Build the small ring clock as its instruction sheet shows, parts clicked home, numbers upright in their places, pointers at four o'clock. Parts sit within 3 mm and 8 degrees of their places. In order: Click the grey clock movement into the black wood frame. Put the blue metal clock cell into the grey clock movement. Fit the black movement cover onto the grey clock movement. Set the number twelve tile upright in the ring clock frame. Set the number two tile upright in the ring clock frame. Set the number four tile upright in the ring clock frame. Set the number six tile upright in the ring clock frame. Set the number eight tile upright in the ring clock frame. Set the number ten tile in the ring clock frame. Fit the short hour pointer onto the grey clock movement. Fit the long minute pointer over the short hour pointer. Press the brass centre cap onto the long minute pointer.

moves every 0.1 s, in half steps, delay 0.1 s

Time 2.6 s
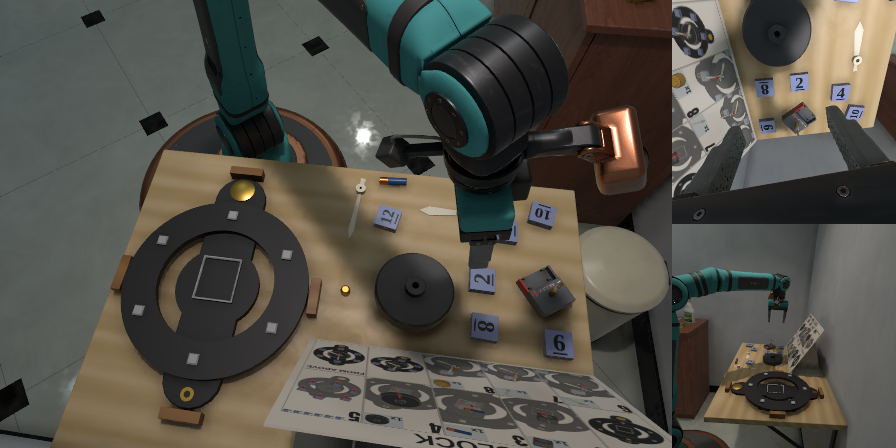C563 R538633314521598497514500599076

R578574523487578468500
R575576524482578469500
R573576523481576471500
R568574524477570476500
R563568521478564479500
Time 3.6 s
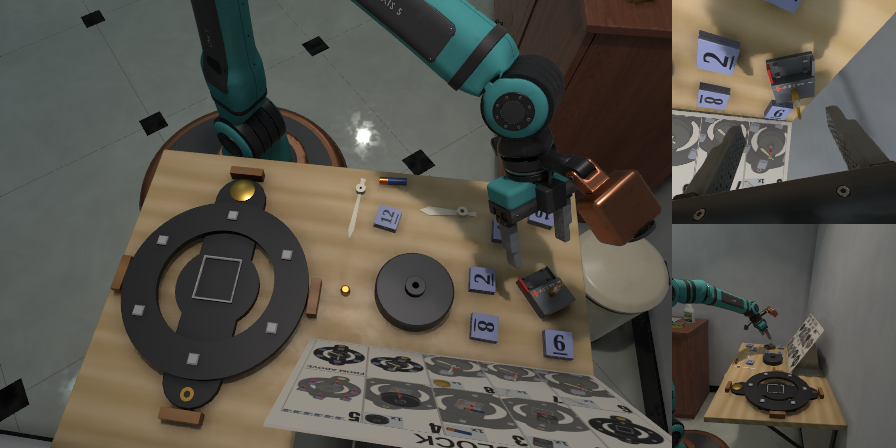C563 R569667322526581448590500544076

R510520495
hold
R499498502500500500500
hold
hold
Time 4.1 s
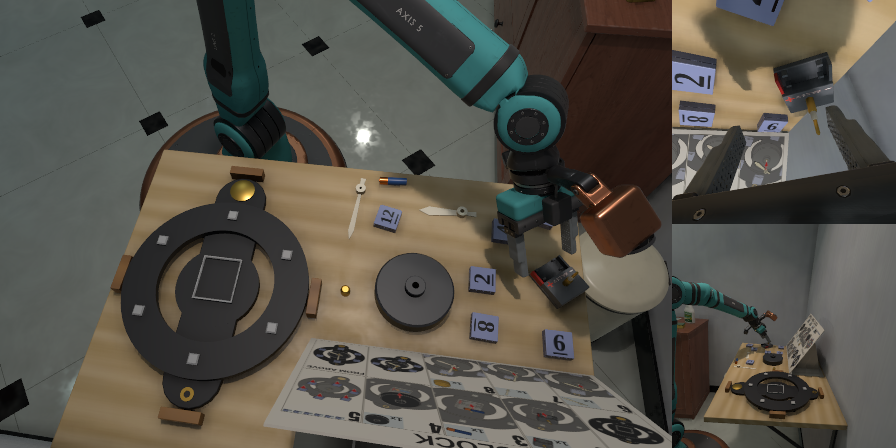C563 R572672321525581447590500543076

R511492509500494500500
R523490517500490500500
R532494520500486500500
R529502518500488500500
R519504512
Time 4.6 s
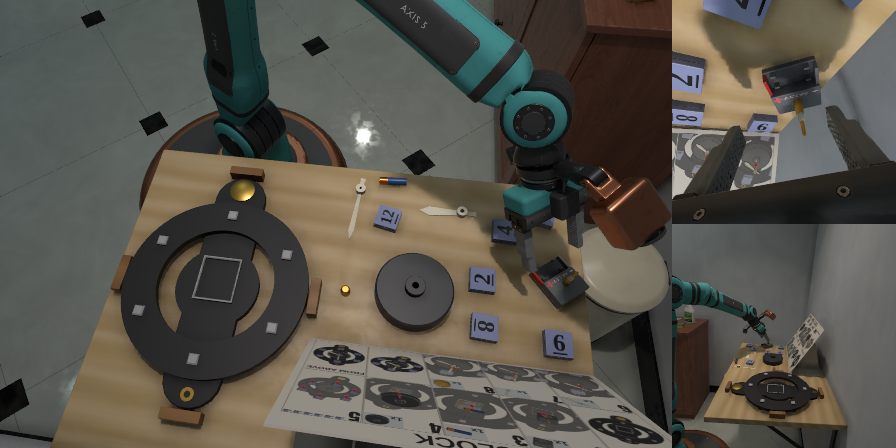C563 R576671324528581448588500548076

hold
hold
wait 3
R497496501
R496494502
hold
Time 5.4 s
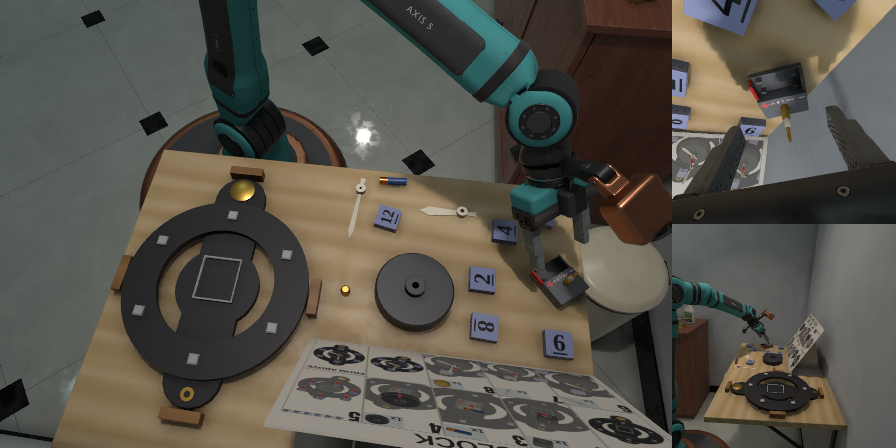C563 R578672325529581449587500550076

hold
hold
R504514490498498499500
R511532479
R516550467
R518552464
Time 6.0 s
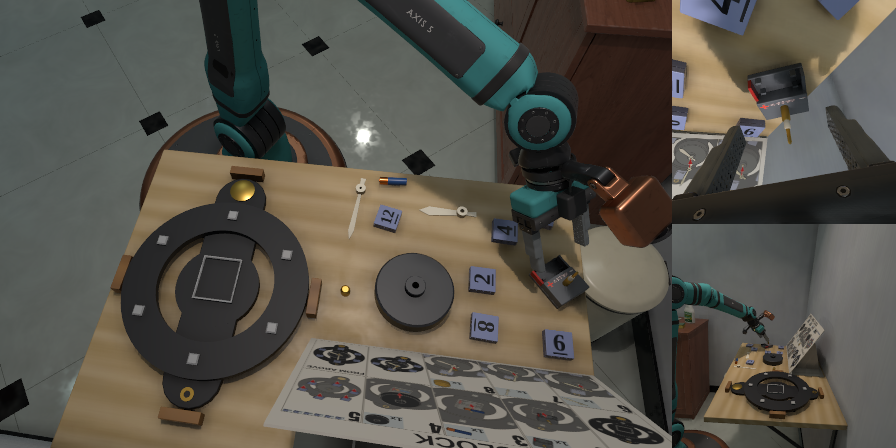C563 R578674324530580449586500550076

R515546469
R513536475
R506520487
hold
R498498499
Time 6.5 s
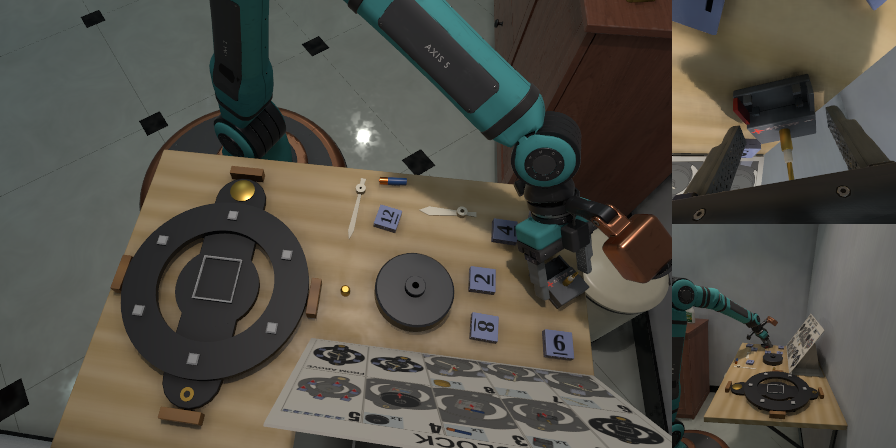C563 R582684317530580449586500550076

hold
hold
R499498502500500500460
R499496502500500500460
R497496501500500500460
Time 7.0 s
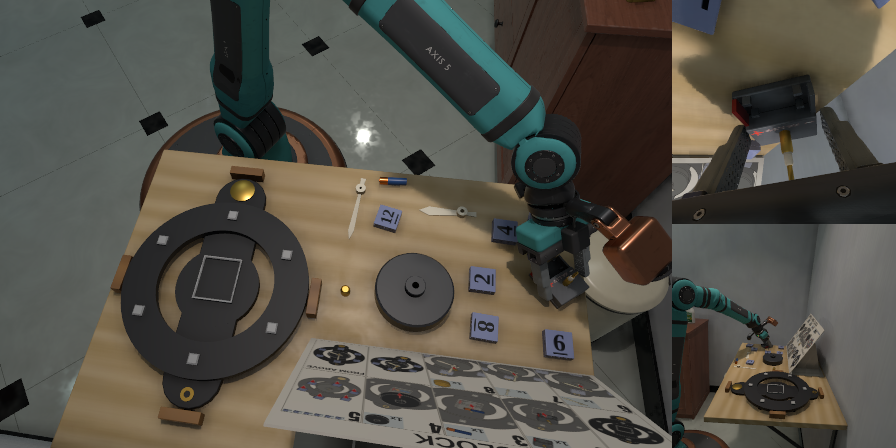C563 R582684317530580449586500550057

R497496501500500500490
R497496501500500500490
R497496501500500500490
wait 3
R499498502
hold
hold
R483474501
R463452502
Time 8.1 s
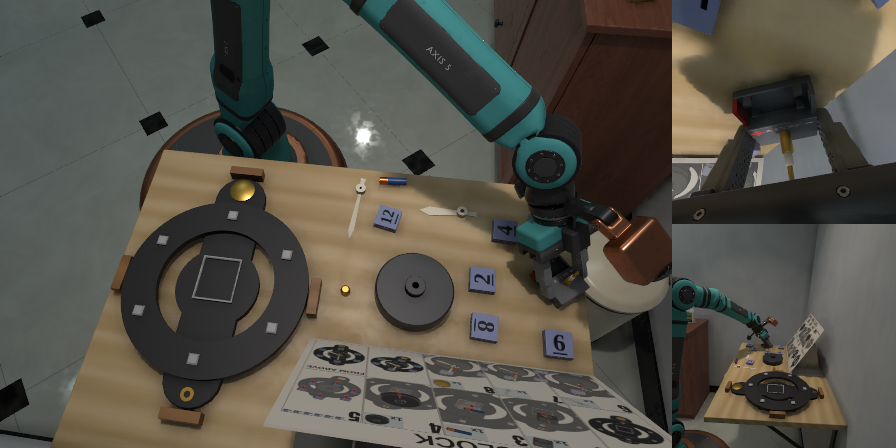C563 R582684317530581449586500550057

R427438503498502499500
R396444503498506499500
R374454500500510500500
R367462501500514500500
R365470499500518500500
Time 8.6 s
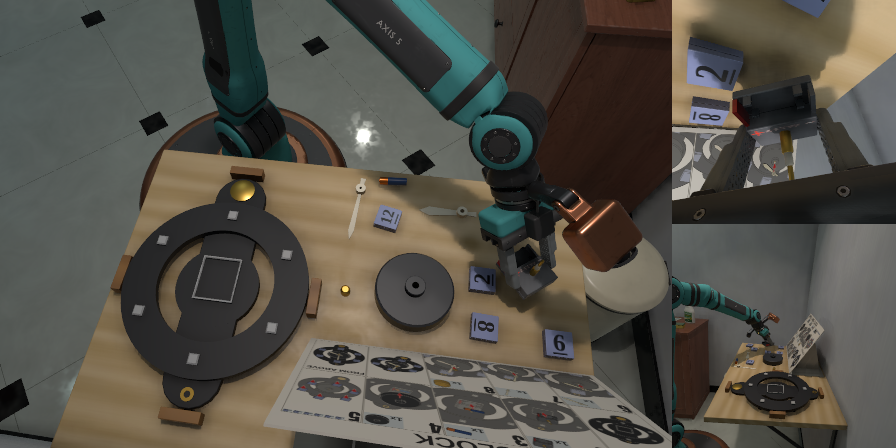C563 R560673317528580447589500546057

R364474501500522500500
R364480501502524501500
R362484500501526503500
R362490500499524502500
R360494501499524502500
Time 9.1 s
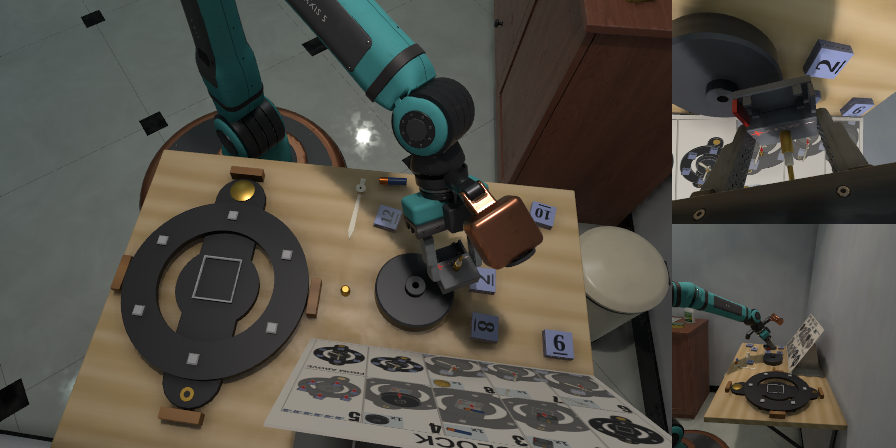C563 R530669317519580443595499530057

R361496502500524500500
R361496502501524503500
R361498502501524503500
R360500501499524502500
R360502501500526500500
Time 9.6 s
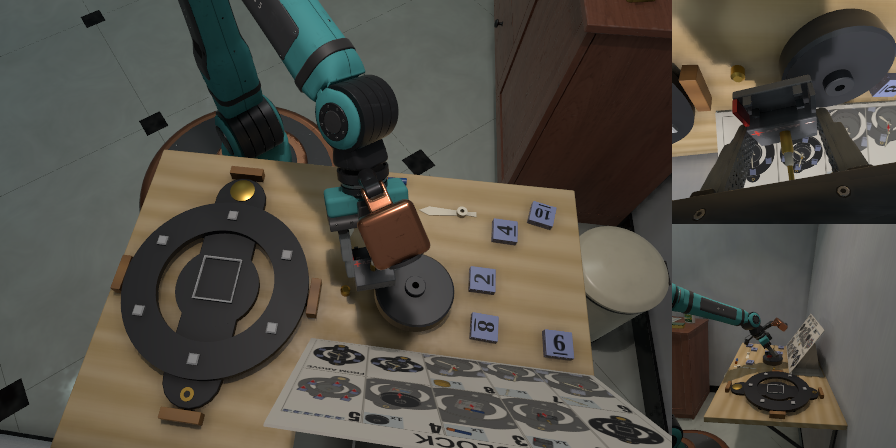C563 R500669317508580441599499513057

R360502501500526500500
R360502501501526503500
R360506501501524503500
R361506502499522502500
R362508500499520502500
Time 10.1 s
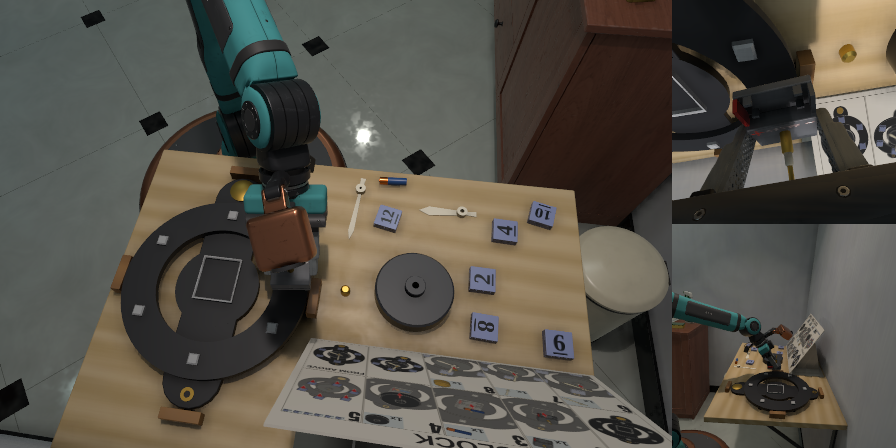C563 R469670317498580441600499495057

R367512501499516502500
R377516500
R403524500501506503500
R432526499
R462518500
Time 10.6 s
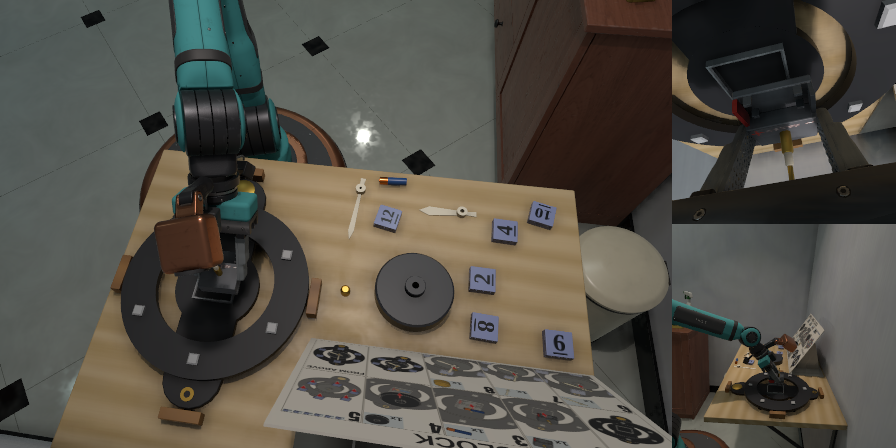C563 R445674317493580441599499488057

hold
hold
hold
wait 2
R499500497
hold
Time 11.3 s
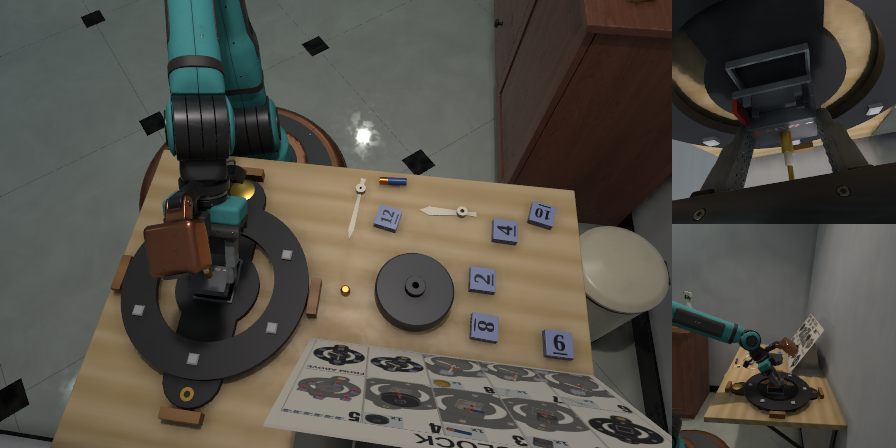C563 R444675317492580441599500487057

hold
hold
hold
R499506502
R498514506499502497500
R498520506
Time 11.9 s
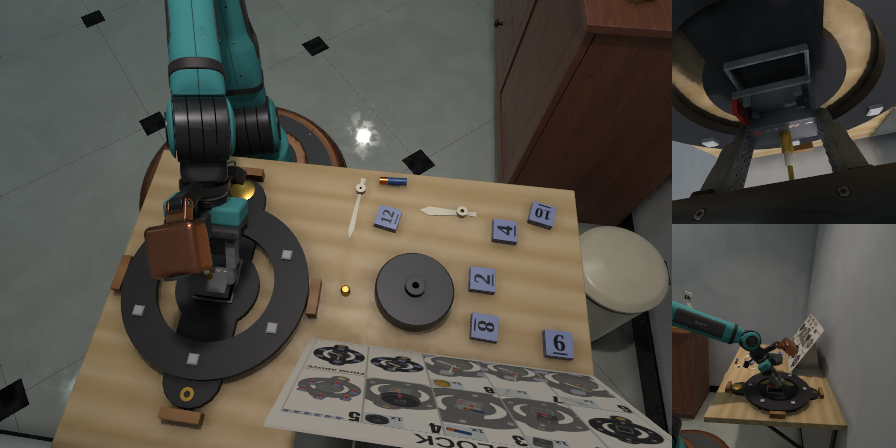C563 R444676317492580441599500487057

R498520503
R498520499
R498518499
R498518499
R499518502
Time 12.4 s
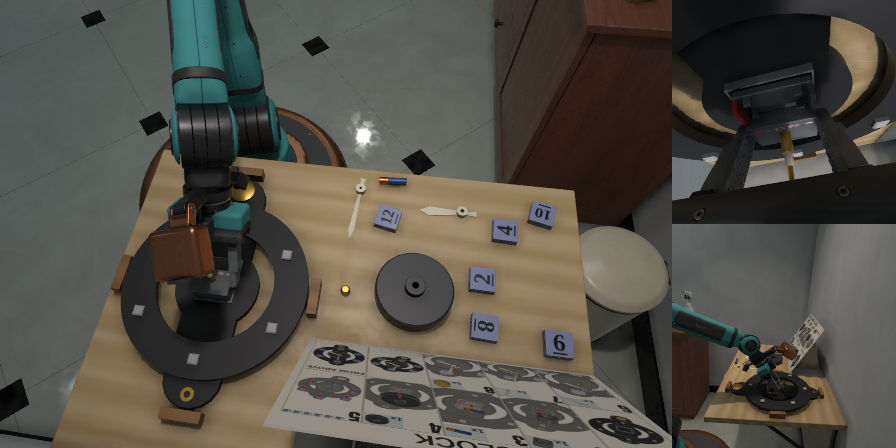C563 R444681318493580441599499486057

R498520499
R500524500
hold
hold
R500514500
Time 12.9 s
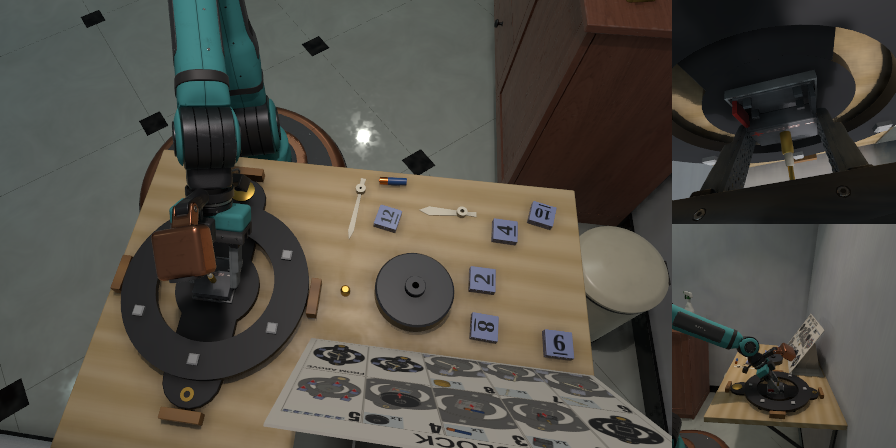C563 R443681318492579439599499486057

R500506500
R500500500
R500494500
hold
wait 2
R498494499503498499519
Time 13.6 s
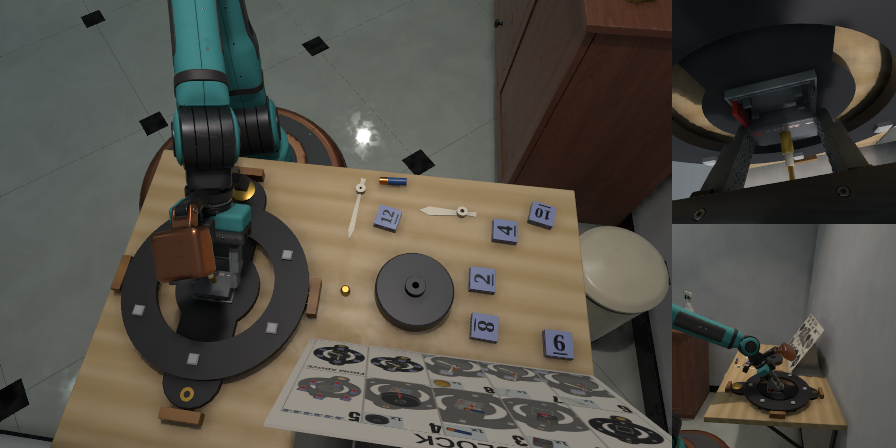C563 R444681318492580440599499486057

R498492499
hold
R499498502500500500500
hold
hold
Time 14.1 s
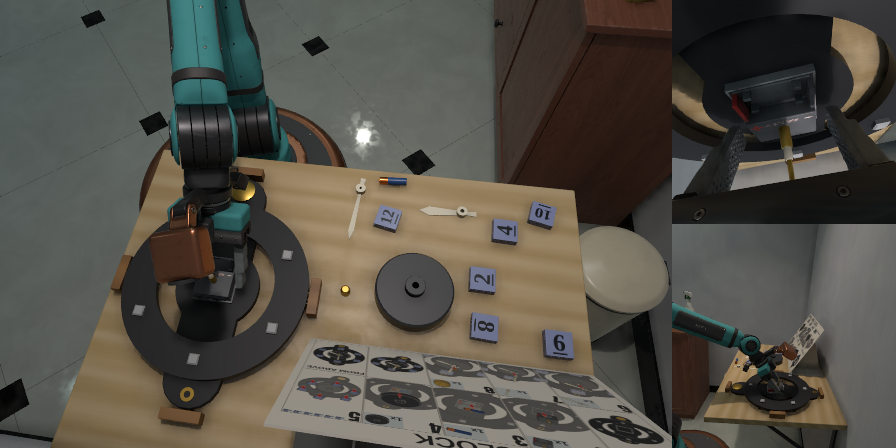C563 R444680318493580441599499487076

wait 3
R506476509
R517456518
R544446540
R568454557
R588470570503498499500
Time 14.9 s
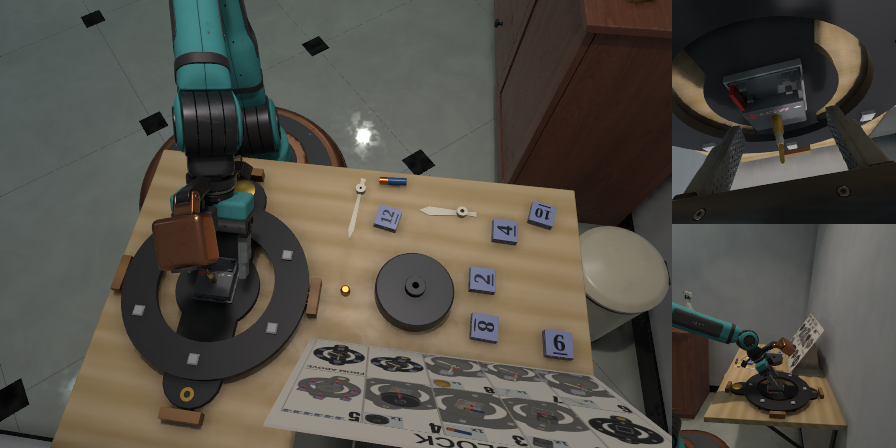C563 R448674322493580441599499487076

R596482573
R598494574506496499500
R599498575
R601500576504496498500
R601500576504496498500
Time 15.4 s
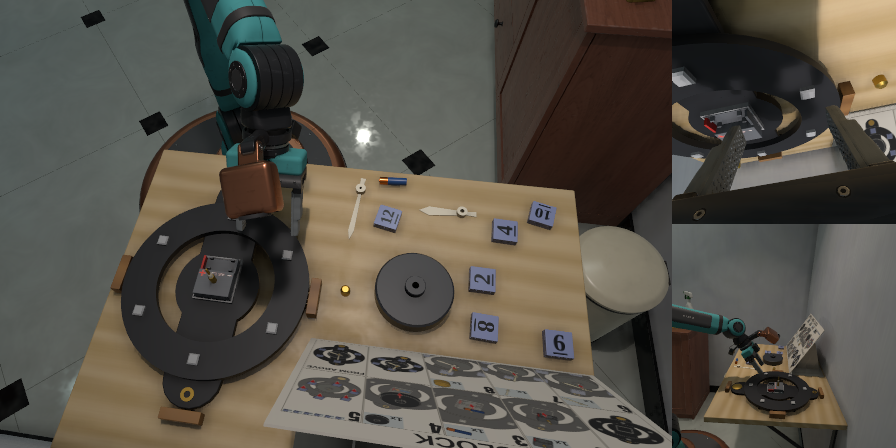C563 R470670339493581442599500488076

R602500574506496499500
R602500574506496499500
R602502574506496499500
R599502575506496499500
R601502576506496499500
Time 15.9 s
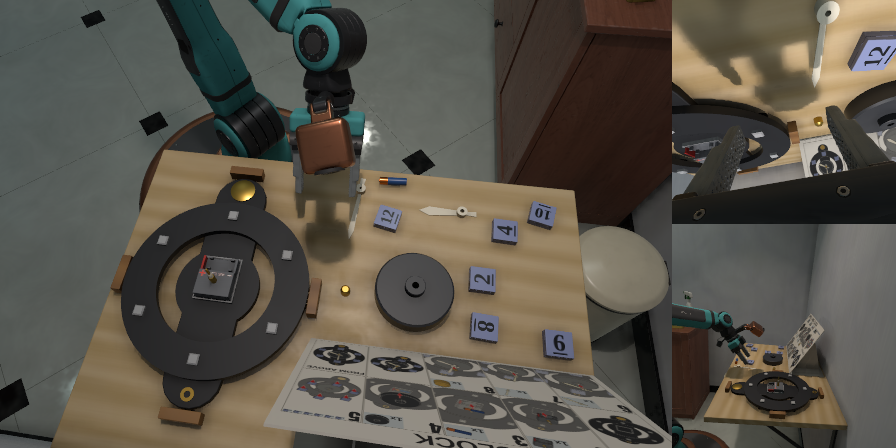C563 R492670356495582444600500491076

R602500574506496499500
R598506570
R590512560
R568522539
R546528517503498499500
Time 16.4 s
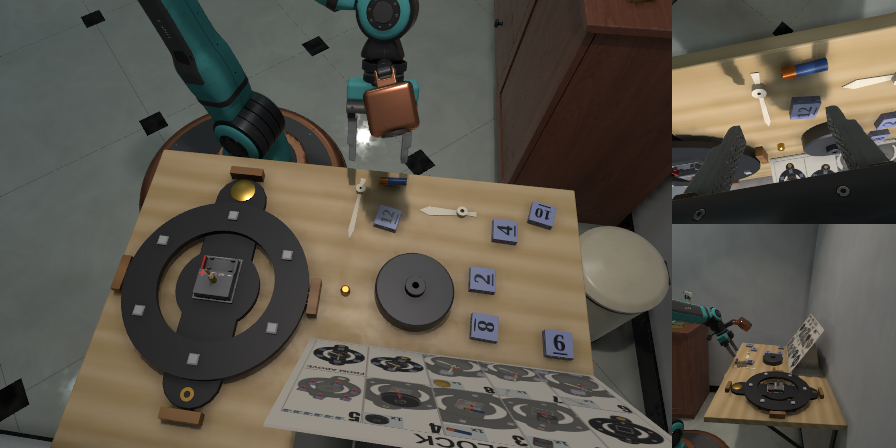C563 R514672371496583445600500492076

R521524504
R507512500
hold
hold
hold
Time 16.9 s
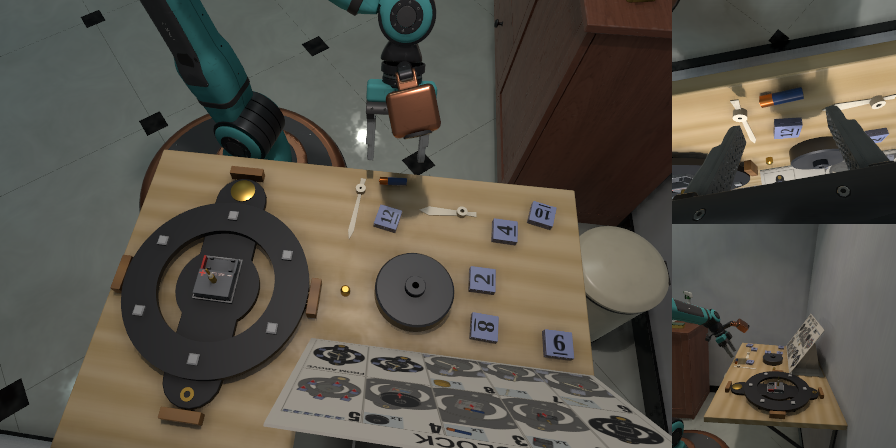C563 R518675372496584446600500493076

R498512492501500498492
R497524482
R497538475
R497540472
R496536476
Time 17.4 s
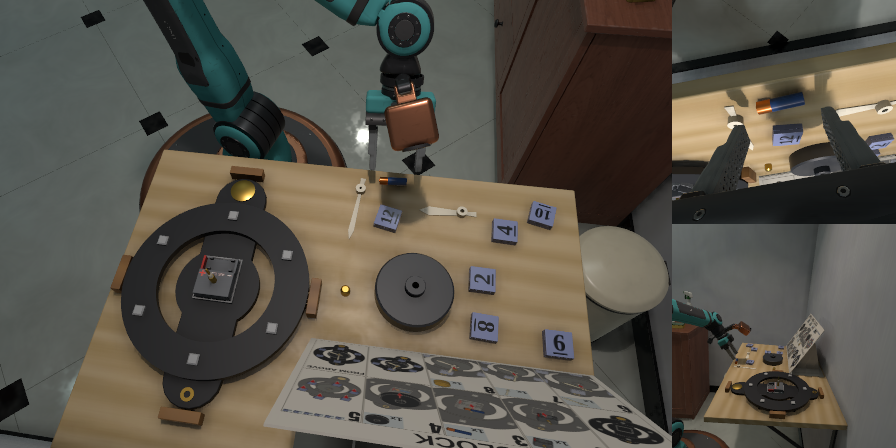C563 R518681369497584446600500493068

R496528481
R498516489
hold
hold
hold
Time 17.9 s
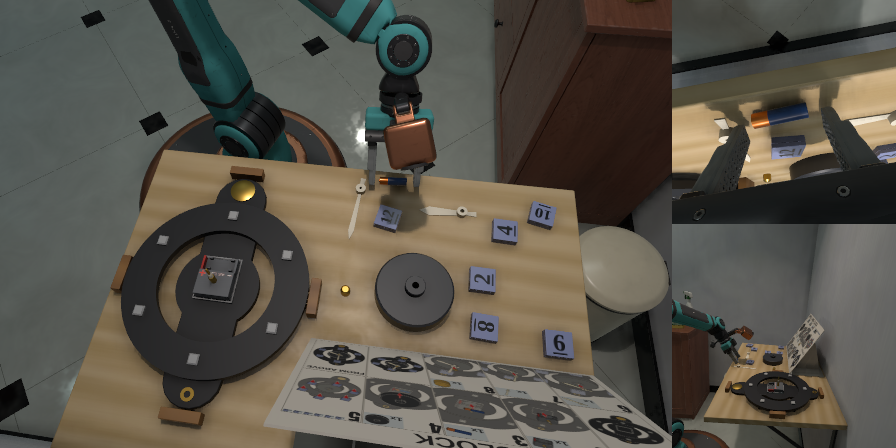C563 R518685366497584446600500493068

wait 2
R497498501500500500460
R497498501500500500460
R497498501500500500460
R498498499500500500490
R498498499500500500490
R498498499500500500490
hold
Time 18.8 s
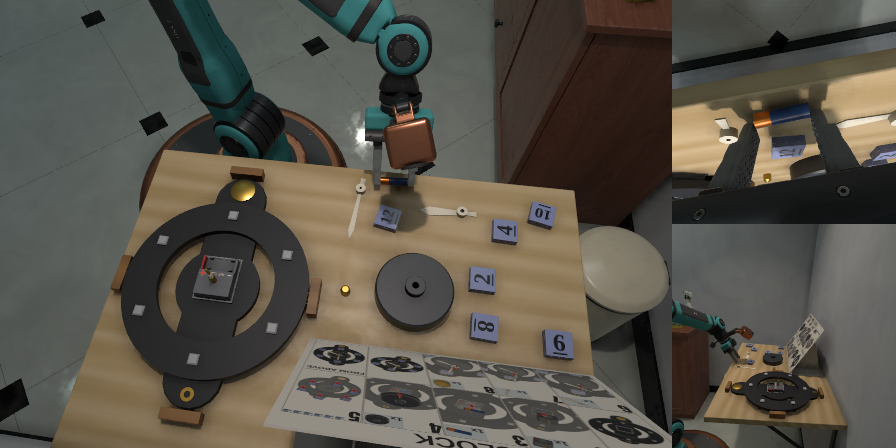C563 R518685366496584446600500493049

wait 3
R494470498
R485444493
R459424479
R432426461
R406446447498502499500
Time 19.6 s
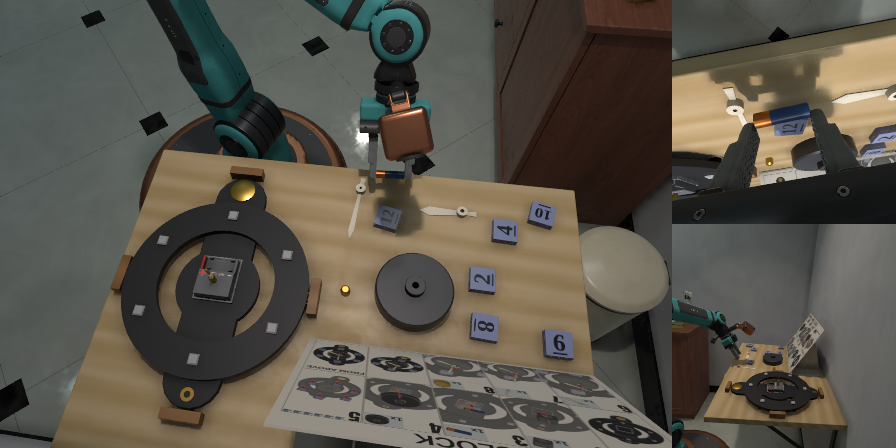C563 R512674363497585447600500493049

R392468438497504501500
R383488435
R381494434499504502500
R383498435499504502500
R385498434497506501500
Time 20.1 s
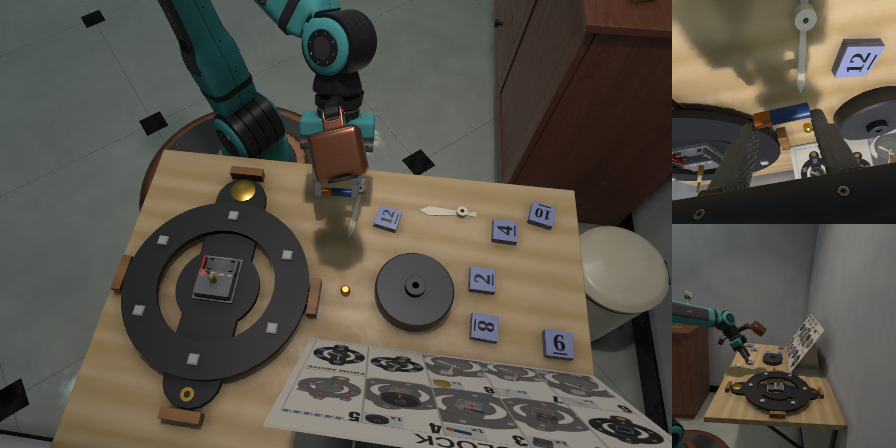C563 R487670349496585447600499491049

R387500435
R387500435499504502500
R385498434499504502500
R384498433
R385502434499504502500
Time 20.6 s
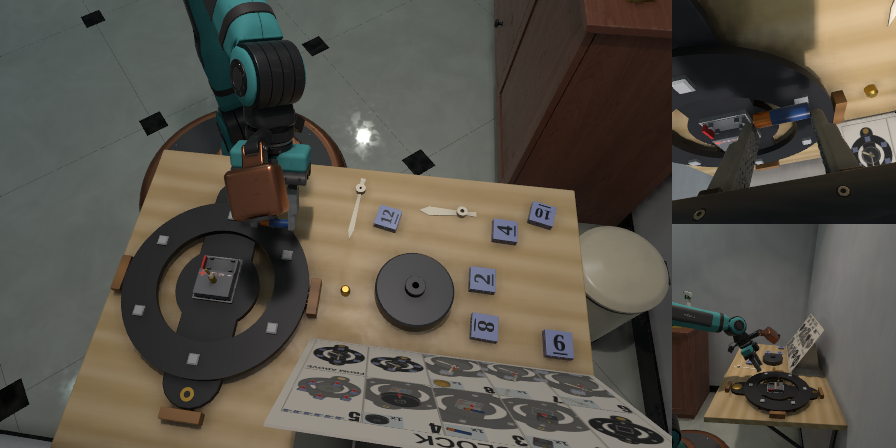C563 R462670334495584447599499489049

R392506438
R412514449
R435522464
R464520479499502502500
hold
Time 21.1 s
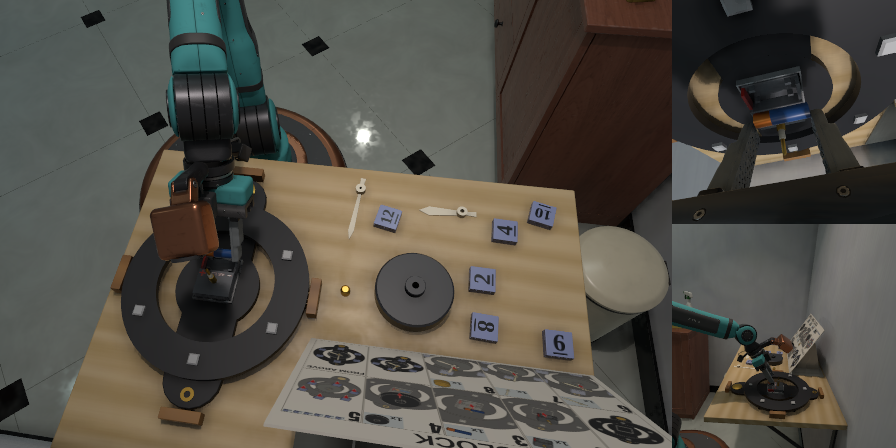C563 R445673324494584447599499487049

hold
hold
R497510501499498497500
R496520502498496496500
R496524502498496496500
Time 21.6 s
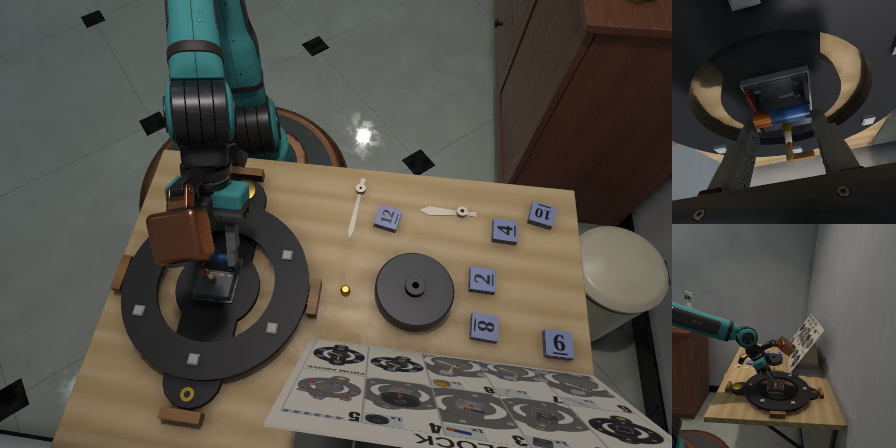C563 R444675324495584446599499488049

R499522502499496497500
R500516500
R500514500
R498514499
R498510499
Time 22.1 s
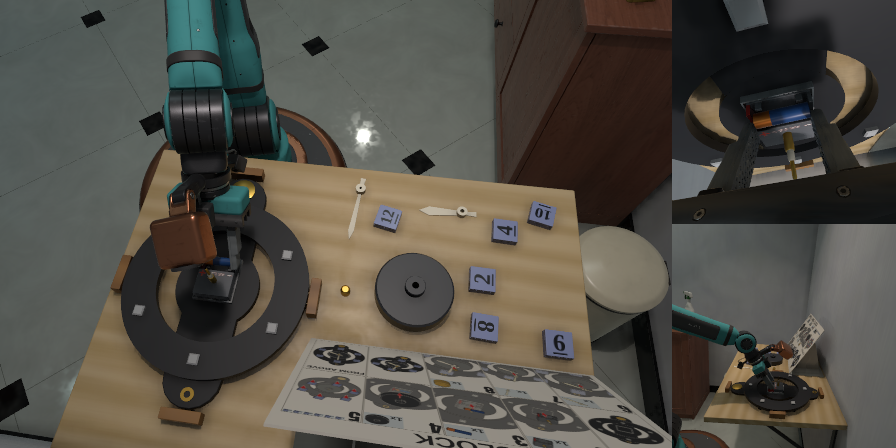C563 R445679324496584445599497490049

R497506501
R497504501
R497502501
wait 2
R497502501503500499515
R497500501
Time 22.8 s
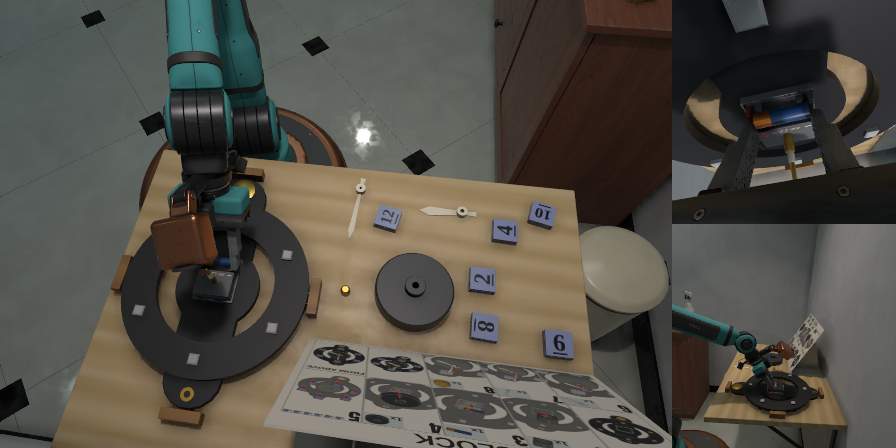C563 R445679324496584445599498490061

R498498499
R498492499
R498486499
R498484499
hold
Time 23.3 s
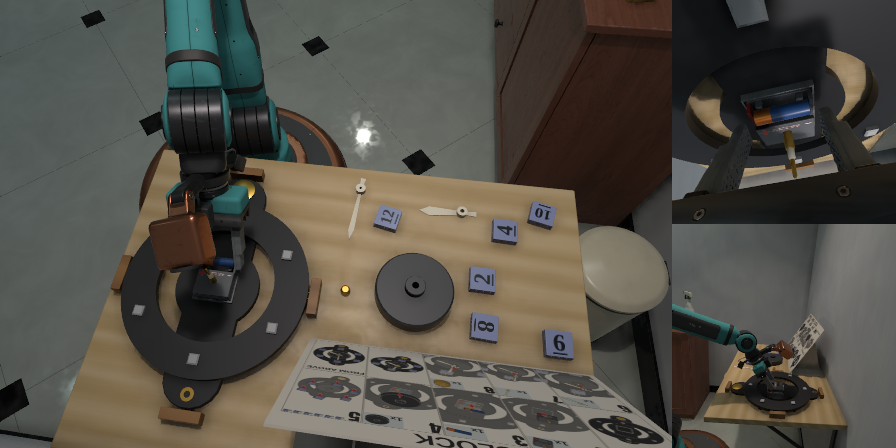C563 R444678324496584446599498490064

R500492500
hold
hold
hold
R498500499500500500460
R498500499500500500460
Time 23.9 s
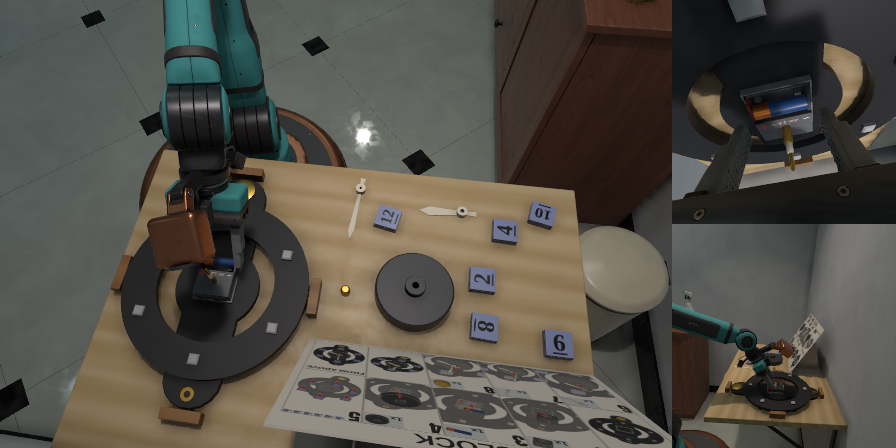C563 R445677324496584446599498490063

R498500499500500500468
hold
R498500499500502500500
R498502499498504503500
R498506499497506505500
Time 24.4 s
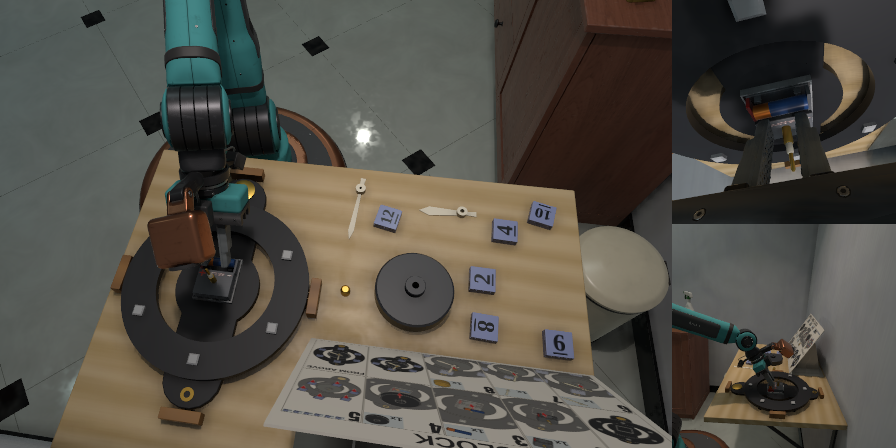C563 R444677324496584446599498489022

R498510499497506505500
R500512500
R500516500
R500518500
R498514499
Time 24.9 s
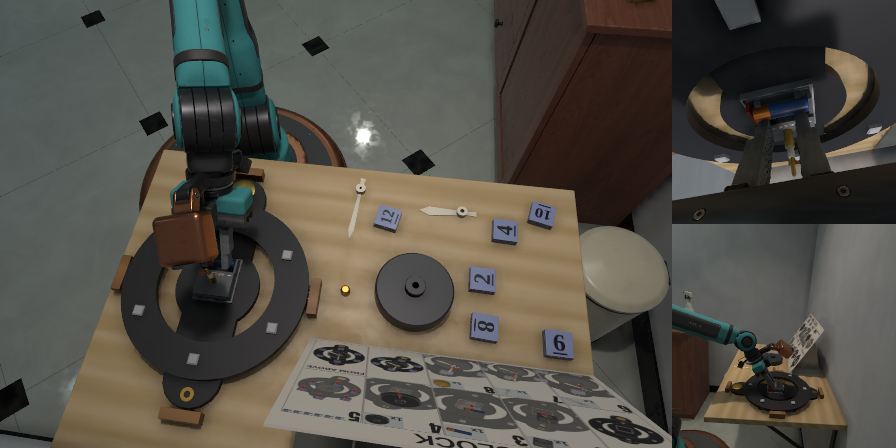C563 R444679324492583445599500486022

hold
R498506499
R498500499
R498494499
R498490499
R500490500
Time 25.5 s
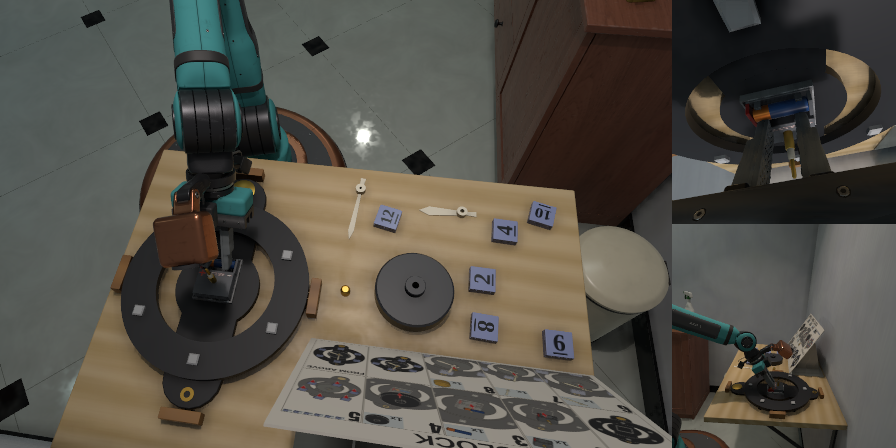C563 R444678324492583445599500486022

hold
hold
hold
R504476500500500500528
R517454504
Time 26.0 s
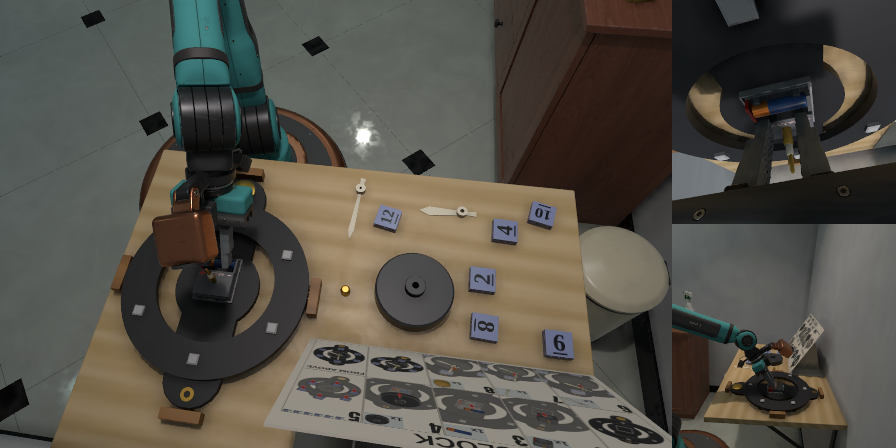C563 R445677324492583445599500486036

R547440504500498500500
R577442502500494500500
R603458499500490500500
R615472498498486499500
R621484496499484497500
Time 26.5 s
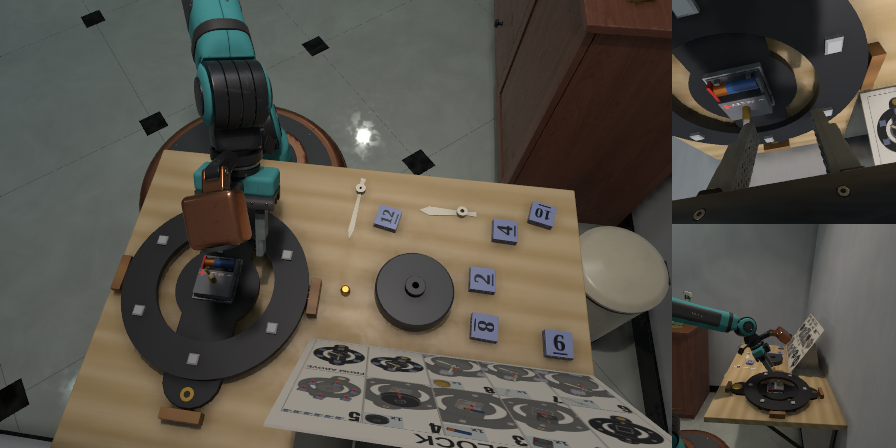C563 R462666324494583444600501491050

R624490496499482497500
R624496496499482497500
R624498496498482499500
R623498497498482499500
R624500496499482497500
